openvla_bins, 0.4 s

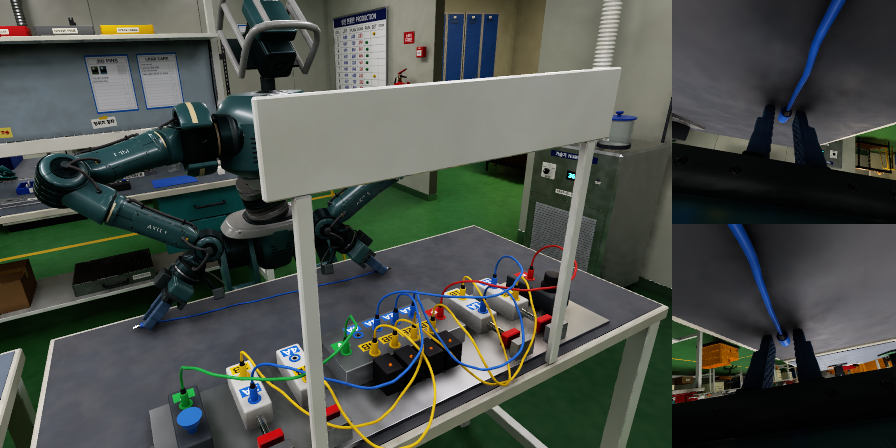R -406 209 929, -62 78 2, 38 32 -87, 21. L 112 113 1113, 68 55 49, -37 -32 87, 21. Base. Camera 530, -4 -93 -36

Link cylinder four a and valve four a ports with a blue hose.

128 128 128 128 129 129 1 128 128 128 128 128 129 1 128 128 128
